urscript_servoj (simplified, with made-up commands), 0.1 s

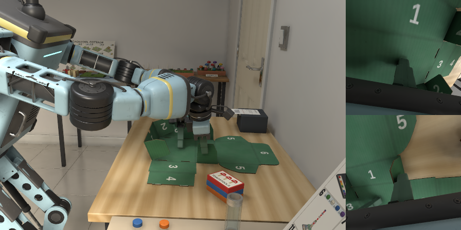R joints 101 24 -73 64 76 -77 44, 665 -157 56, 17 21 -96, -11 -97 -23, 0. L joints 96 10 -77 59 90 -68 37, 597 -25 15, -3 -47 -88, -9 -87 48, 0. Torso joints 403. Base. Camera 527 -1040 437, 4 96 -29, 100 -3 2
right: servoj([1.7565, 0.4264, -1.2782, 1.1189, 1.3280, -1.3435, 0.7756])
right: rq_move(255)
left: servoj([1.6824, 0.1740, -1.3433, 1.0372, 1.5639, -1.1944, 0.6487])
left: rq_move(255)
set_torso([0.403])
set_base([0.000, 0.000, 0.0000])

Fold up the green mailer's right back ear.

right: servoj([1.7296, 0.3304, -1.3028, 1.0404, 1.2828, -1.2680, 0.7957])
left: servoj([1.6715, 0.1620, -1.3502, 1.0089, 1.5616, -1.1914, 0.6334])
set_base([0.000, 0.000, -0.0002])
